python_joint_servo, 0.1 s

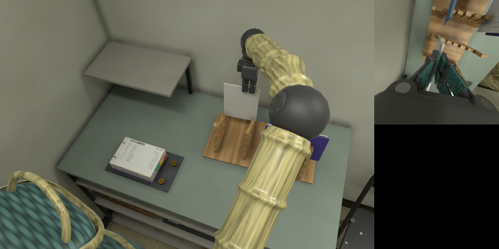R joints 125 11 32 72 -35 -65 115, 911 -108 301, -1 1 -100, -100 -6 0, 3. Torso joints 711. Base. Camera 91 -293 1213, 51 31 -80, 39 -92 -11
arm.servo_j([2.184, 0.196, 0.559, 1.248, -0.614, -1.136, 2.007])
arm.gripper.move(0.003)
torso.move(0.711)
base.move(0.000, 0.000, 0.000)

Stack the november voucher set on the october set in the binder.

arm.servo_j([2.191, 0.195, 0.559, 1.246, -0.610, -1.144, 2.005])
arm.gripper.move(0.000)
